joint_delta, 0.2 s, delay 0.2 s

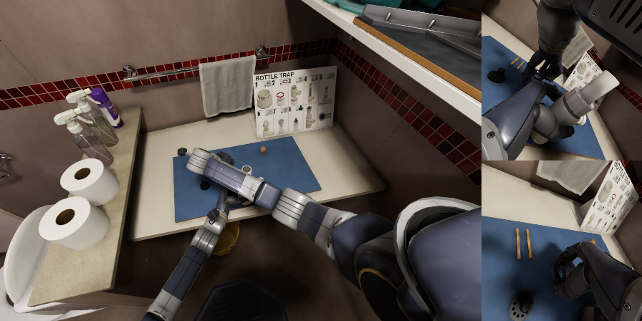R joints -7 42 -46 56 -8 -85 87, 577 -49 850, 0 0 -100, 76 -65 0, 33, tips 15 21 124, 24 69 125, 6 69 125, -10 40 61, -21 39 55. L joints 21 -3 -56 73 -13 12 95, 452 -124 896, 25 -96 -14, -97 -25 0, 51, tips 15 -10 124, 24 -75 126, 6 -76 125, -10 -43 56, -22 -42 51. Torso joints 666. Base. Head -14 52. Camera 106 -18 1520, 59 -15 -79, -24 -97 0

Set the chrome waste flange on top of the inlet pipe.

R503505504520502478488485t502525494i498485496m500488496r500501497l500501497 L500500500500499499501485t503462491i498518496m499519493r500500500l500500500 B500500500 E501500
